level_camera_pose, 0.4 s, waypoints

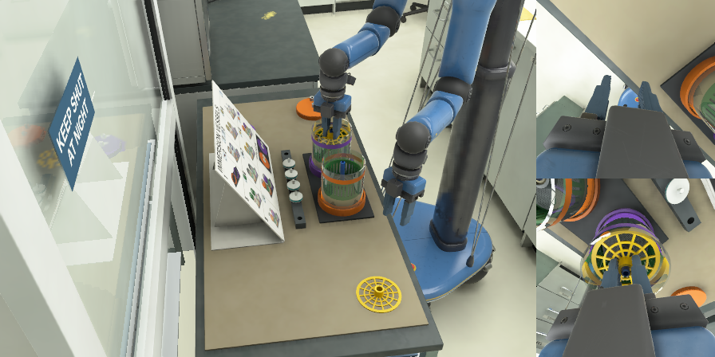R 139 887 1256, 0 100 0, -88 0 48, 21. L 280 950 970, -9 99 -13, -65 4 76, 44. Base. Camera 1026, -3 64 77, 100 5 0
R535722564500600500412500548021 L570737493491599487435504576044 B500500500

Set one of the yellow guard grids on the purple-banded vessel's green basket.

R535722564500600500412500548034 L570737492490599487435503576044
